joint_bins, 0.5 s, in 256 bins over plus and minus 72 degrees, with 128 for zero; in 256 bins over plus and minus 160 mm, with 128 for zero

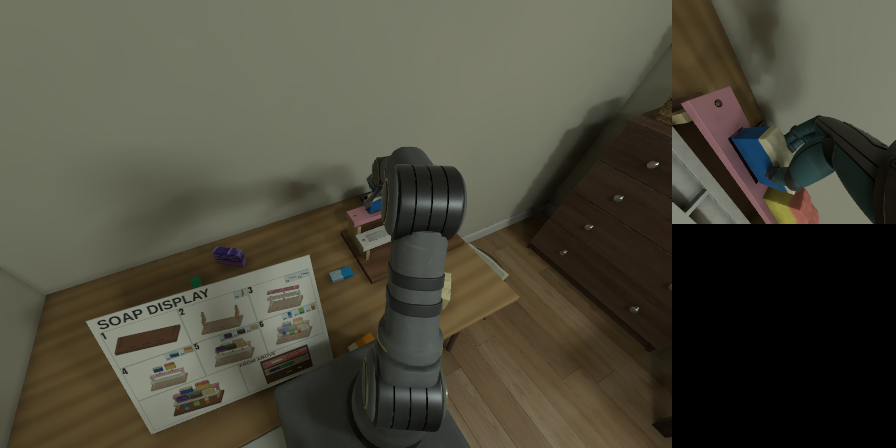R joints 28 27 0 99 -7 12 -32, 530 -262 165, -4 -42 -90, 100 1 -5, 20, tips 13 24 104, 20 57 105, 6 56 105. Torso joints 584. Base. Camera 12 126 735, 61 -28 -74, -41 -91 0

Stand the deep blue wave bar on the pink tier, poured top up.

128 130 128 126 128 131 128 17 128 128 128 128 128 128 128 128 128 128 128 128 128
